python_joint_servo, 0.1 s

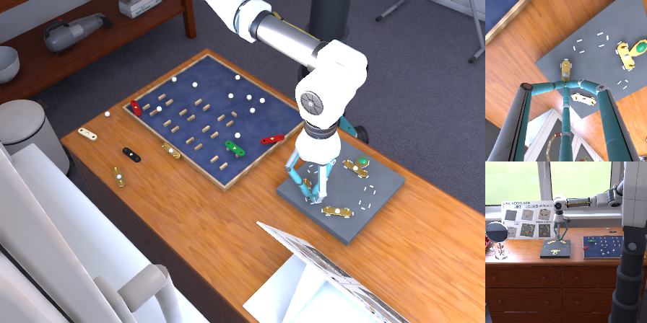R joints 27 41 -36 84 47 -85 -24, 553 -388 44, 3 1 -100, 69 72 3, 0, tips 0 -7 199, 5 3 199, -5 3 199. Torso joints 548. Base. Camera 998 -736 837, -58 24 -78, 42 91 -3
arm.servo_j([0.471, 0.707, -0.636, 1.464, 0.823, -1.490, -0.417])
arm.gripper.move(0.000)
arm.move_thumb(0.000, -0.007, 0.199)
arm.move_index(0.005, 0.003, 0.199)
arm.move_middle(-0.005, 0.003, 0.199)
torso.move(0.548)
base.move(0.000, 0.000, 0.000)

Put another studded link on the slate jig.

arm.servo_j([0.523, 0.679, -0.650, 1.378, 0.864, -1.530, -0.458])
arm.move_thumb(0.000, -0.001, 0.197)
arm.move_index(-0.003, -0.003, 0.195)
arm.move_middle(0.003, -0.001, 0.195)
